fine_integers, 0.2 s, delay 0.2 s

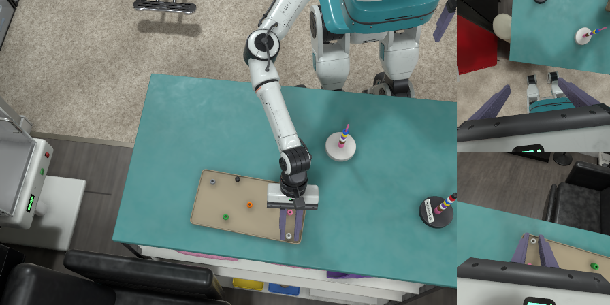R 711 -429 837, 49 -10 -87, -20 -98 0, 26. L 325 77 1109, 0 0 -100, 0 -100 0, 128. Base. Camera 1017 -551 2194, -39 -1 -92, 14 99 -6
71114,-42917,83659,29691,-3003,7939,2567,32511,7749,110914,31410,5,-2,12800,0,0,0

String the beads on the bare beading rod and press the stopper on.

71126,-42863,82281,29682,-3009,7966,2566,32483,7749,110923,31410,4,-1,12800,-2,0,0
